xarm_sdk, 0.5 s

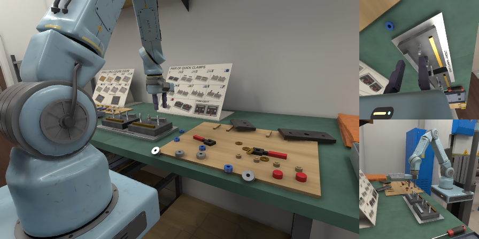R 483 143 118, 0 0 -100, -97 23 0, 30. Base. Camera -61 -343 267, 79 55 -28, 56 -83 -6
arm.set_servo_cartesian([482.8, 143.4, 117.7, -179.8, 0.2, -103.5])
arm.set_gripper_position(359)
base.move(0.0, 0.0, 0.0)

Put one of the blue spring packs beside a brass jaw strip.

arm.set_servo_cartesian([527.3, 85.0, 77.9, -179.9, 0.3, -119.4])
base.move(0.0, 0.2, 0.0)
